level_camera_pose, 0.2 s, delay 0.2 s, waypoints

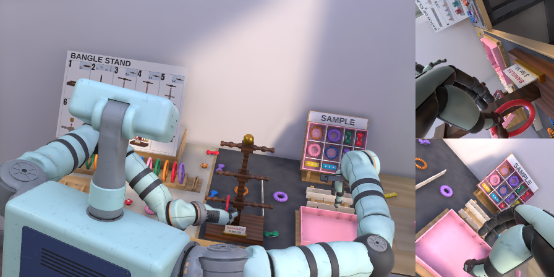R 433 868 1117, 0 100 0, 14 0 99, 38, tips 12 14 104, 18 65 106, 3 65 105. L 137 963 1140, 32 38 87, -95 6 32, 14, tips 13 -26 105, 18 -53 105, 4 -53 105. Base. Camera 1801, 5 53 84, 100 -9 0
R608717529500600500514500599038t500500500i500500500m500500500 L534741535532538587405506532014t500500500i500500500m500500500 B500500500

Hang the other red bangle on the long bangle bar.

Rt500499500i499501500 L516737534528547583404506529013t500499500m500501500
